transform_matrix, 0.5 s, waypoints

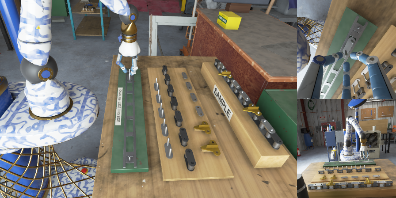R 362 194 73, 1 7 -100, 100 -3 1, 23, tips 0 -20 146, 17 10 146, -17 10 146. Base. Camera 381 -628 533, 7 79 -60, 100 -5 5
matrix: 0.034 0.999 0.010 0.362 0.997 -0.034 0.073 0.194 0.073 0.007 -0.997 0.073; gripper: 0.023; thumb: 0.000 -0.020 0.146; index: 0.017 0.010 0.146; middle: -0.017 0.010 0.146
base: 0.000 0.000 0.000

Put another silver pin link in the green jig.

matrix: -0.018 1.000 0.004 0.488 1.000 0.018 0.003 0.131 0.003 0.004 -1.000 0.065; index: 0.016 0.010 0.146; middle: -0.016 0.009 0.146
